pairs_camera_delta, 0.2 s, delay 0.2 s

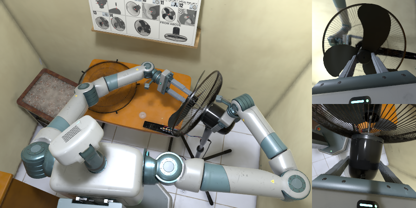R 311 82 1369, -12 31 94, 63 -71 32, 108. L 157 -33 1421, 78 56 -28, -17 62 77, 58. Base. Camera 2259, -3 -44 -90

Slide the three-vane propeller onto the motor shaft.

R: position x=+0 y=+1 z=+0 rotation rx=-0.1 ry=-0.1 rz=-0.2 grip=-10 | L: position x=+6 y=+5 z=-3 grip=-10 | base forward=+0 left=+0 turn_left=+0.0
